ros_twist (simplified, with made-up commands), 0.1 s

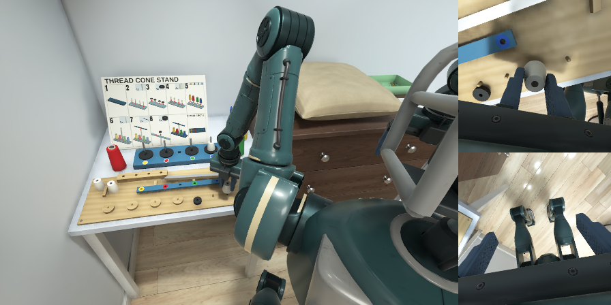R 352 -21 1063, 0 0 -100, 0 -100 0, 110. L 233 403 818, 0 0 -100, 17 -99 0, 29. Base. Camera -216 168 1417, 66 35 -66, 50 -87 4

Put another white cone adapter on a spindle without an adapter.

right_twist: {linear: {x: 0.000, y: 0.000, z: 0.000}, angular: {x: 0.00, y: 0.00, z: 0.00}}
right_gripper: {position: 0.110}
left_twist: {linear: {x: 0.073, y: 0.163, z: 0.093}, angular: {x: 0.01, y: -0.02, z: -0.20}}
left_gripper: {position: 0.019}
cmd_vel: {linear: {x: 0.000, y: 0.000}, angular: {z: 0.00}}
